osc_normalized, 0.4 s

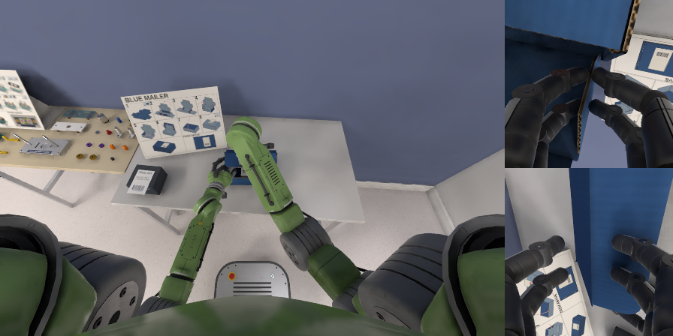R 541 21 209, 47 0 -88, -88 1 -47, 44, tips 19 -30 146, 18 30 146, -18 30 146, -18 -30 146. L 554 111 112, 94 -15 -31, 10 98 -19, 2, tips 18 9 146, 18 -8 147, -18 -11 147, -18 8 146. Base. Head 0 58. Camera 101 1 792, 53 0 -85, 0 -100 0

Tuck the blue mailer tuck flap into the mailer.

[0.000, 0.000, 0.000, 0.000, 0.000, 0.000, 0.30, 0.000, 0.000, 0.000, 0.000, 0.000, 0.000, 0.000, 0.000, 0.000, 0.000, 0.000, 0.000, -0.031, 0.014, 0.000, 0.000, 0.000, 0.000, 0.60, 0.000, 0.087, -0.003, 0.000, -0.066, -0.006, 0.000, -0.055, -0.005, 0.000, 0.059, 0.000, 0.000, 0.000, 0.000, 0.000, 0.000]
